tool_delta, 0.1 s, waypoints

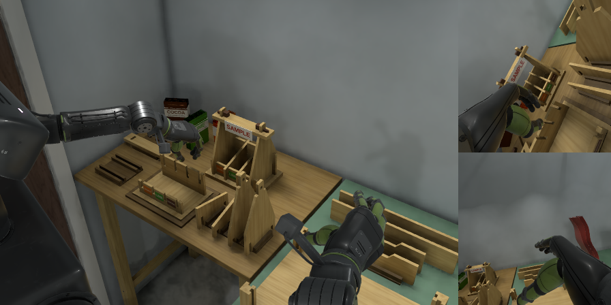R 143 581 587, -17 55 82, 84 -35 41, 96, tips 15 -12 123, 21 106 124, 4 106 125, -13 107 122, -28 104 102. L -153 874 1152, -3 97 23, -90 7 -42, 20, tips 14 -29 125, 24 -65 125, 6 -64 125, -10 -40 66, -21 -39 60. Base. Camera 1027, -2 60 80, 100 4 0

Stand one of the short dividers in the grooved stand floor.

R499500500500500500500 L544499490508502534500t500500500i500500500m500500500r500500499l500500500 B500500500
